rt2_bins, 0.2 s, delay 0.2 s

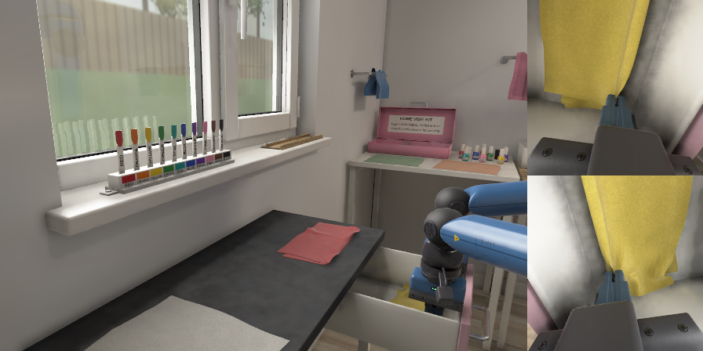R 289 -146 688, 1 0 -100, 100 0 1, 2. L 291 37 689, 1 1 -100, -100 0 -1, 2. Base. Camera 260 771 1163, 48 -84 -23, -87 -50 0

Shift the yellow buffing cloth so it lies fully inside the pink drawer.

0 128 129 127 128 129 128 255 128 129 128 128 128 128 255 128 128 128
